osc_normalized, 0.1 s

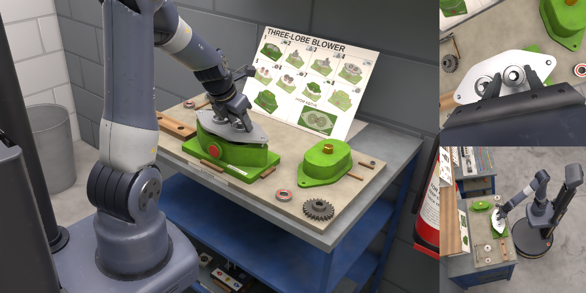R 484 96 139, 49 -1 -87, -2 -100 0, 51. Base. Camera -256 -579 685, 59 61 -53, 72 -70 0

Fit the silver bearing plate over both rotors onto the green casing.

[0.002, 0.006, -0.025, 0.000, 0.000, 0.000, 0.25, 0.000, 0.000, 0.000]
